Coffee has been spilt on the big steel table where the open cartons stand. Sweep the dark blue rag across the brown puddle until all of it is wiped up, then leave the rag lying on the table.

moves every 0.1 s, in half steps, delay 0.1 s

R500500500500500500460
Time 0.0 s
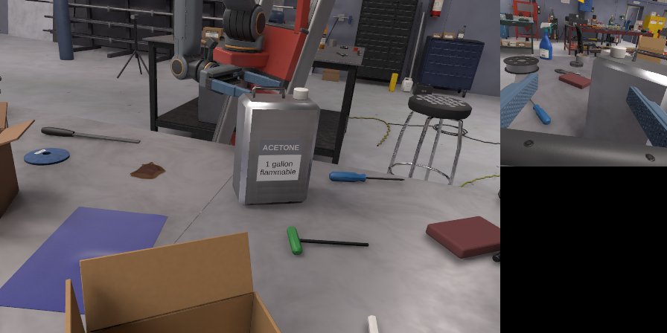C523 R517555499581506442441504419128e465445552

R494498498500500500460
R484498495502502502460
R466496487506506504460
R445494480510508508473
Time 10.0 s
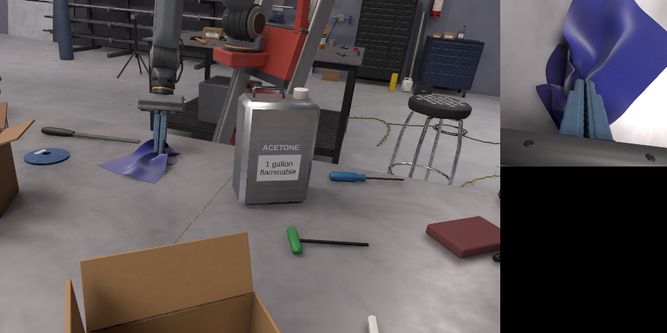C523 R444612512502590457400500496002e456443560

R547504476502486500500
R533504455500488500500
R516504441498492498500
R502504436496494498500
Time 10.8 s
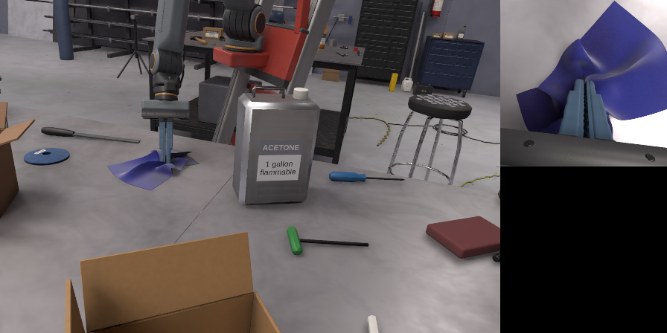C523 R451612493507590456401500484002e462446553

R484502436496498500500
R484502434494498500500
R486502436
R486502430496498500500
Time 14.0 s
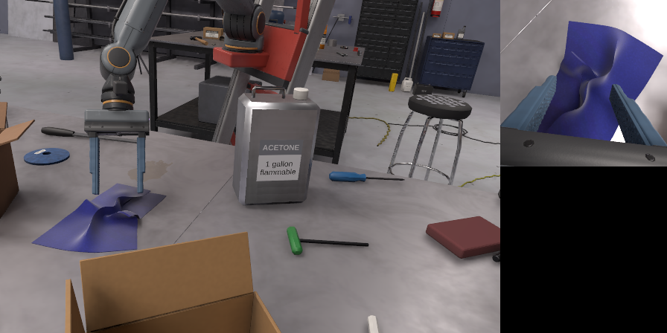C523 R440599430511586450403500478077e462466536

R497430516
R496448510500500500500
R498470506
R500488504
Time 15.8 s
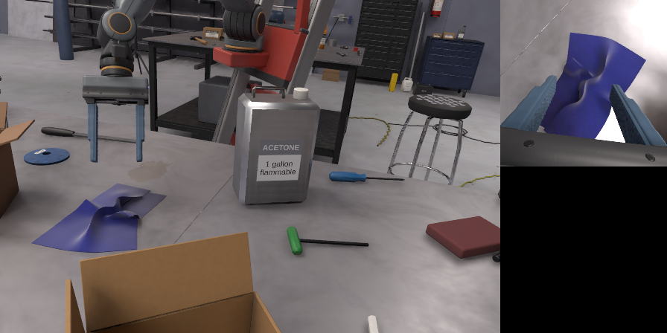C523 R439584433511586450402500478077e465455543

done
